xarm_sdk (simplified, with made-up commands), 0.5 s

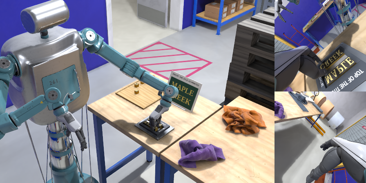R 449 -165 279, 0 0 -100, 100 0 0, 96, tips 15 -12 123, 21 106 124, 4 106 125. L 436 369 42, 0 -1 -100, 2 100 -1, 9, tips 15 -31 124, 15 -64 125, 7 -44 63. Base. Camera 1453 -781 1274, -60 59 -54, 71 71 -1
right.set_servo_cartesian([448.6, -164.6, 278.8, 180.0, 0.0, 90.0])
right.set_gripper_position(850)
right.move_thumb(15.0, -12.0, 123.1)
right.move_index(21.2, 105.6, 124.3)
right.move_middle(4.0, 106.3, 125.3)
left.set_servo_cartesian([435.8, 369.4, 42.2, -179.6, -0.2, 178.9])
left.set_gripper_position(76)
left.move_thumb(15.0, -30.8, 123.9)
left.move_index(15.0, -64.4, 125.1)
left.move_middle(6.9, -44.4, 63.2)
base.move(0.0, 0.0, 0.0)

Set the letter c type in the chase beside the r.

right.set_servo_cartesian([448.7, -164.5, 278.8, 180.0, 0.0, 90.0])
left.set_servo_cartesian([433.2, 368.8, 39.4, -180.3, -0.4, 179.3])
left.set_gripper_position(0)
left.move_thumb(14.9, -38.1, 122.0)
left.move_index(16.3, -56.2, 123.2)
left.move_middle(6.9, -44.4, 63.1)
base.move(0.1, 0.0, 0.0)
